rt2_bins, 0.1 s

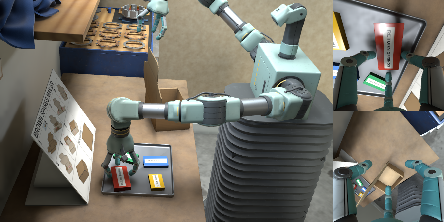R 554 -229 1160, 26 6 -97, -95 -19 -26, 85, tips 0 -50 147, 44 25 147, -43 25 147. L 652 353 880, -1 0 -100, 76 66 0, 66, tips 0 42 147, 35 -20 147, -35 -20 147. Base. Camera 618 1448 1787, -8 -85 -52, -100 5 8

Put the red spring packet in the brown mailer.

0 128 128 128 128 128 128 103 128 128 128 128 128 128 128 128 128 128 128 127 128 128 128 150 128 128 128 126 129 128 129 129 128 128 128 128
